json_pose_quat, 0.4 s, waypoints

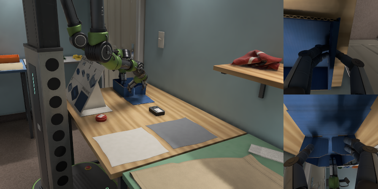R 462 -9 54, 8 53 -84, -99 15 0, 79, tips 0 -54 147, 12 41 147, -12 43 147. L 504 222 40, 1 5 -100, 26 97 5, 4, tips 0 11 143, 12 -10 145, -12 -9 144. Base. Camera -481 -1243 537, 60 74 -32, 78 -62 3
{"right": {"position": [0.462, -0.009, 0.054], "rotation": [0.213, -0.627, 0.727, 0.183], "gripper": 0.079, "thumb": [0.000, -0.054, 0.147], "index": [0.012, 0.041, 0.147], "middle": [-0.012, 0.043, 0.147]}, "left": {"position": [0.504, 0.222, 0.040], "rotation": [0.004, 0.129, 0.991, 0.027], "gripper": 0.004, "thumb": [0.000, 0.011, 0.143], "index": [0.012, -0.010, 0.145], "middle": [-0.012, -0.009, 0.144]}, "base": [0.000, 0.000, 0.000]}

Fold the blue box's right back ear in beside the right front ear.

{"right": {"position": [0.463, -0.006, 0.053], "rotation": [0.217, -0.628, 0.724, 0.187], "gripper": 0.031, "thumb": [0.000, -0.023, 0.142], "index": [0.012, 0.028, 0.145], "middle": [-0.012, 0.028, 0.145]}, "left": {"position": [0.504, 0.222, 0.038], "gripper": 0.000, "thumb": [0.000, -0.009, 0.132], "index": [0.012, 0.000, 0.141], "middle": [-0.012, 0.001, 0.140]}}
